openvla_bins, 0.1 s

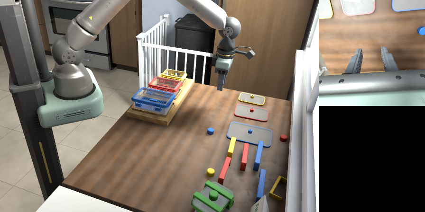R 240 -83 1158, -1 83 56, -36 52 -78, 38. Base. Camera 686, 1 -84 -55

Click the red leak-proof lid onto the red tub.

151 135 130 126 126 127 88 128 128 128
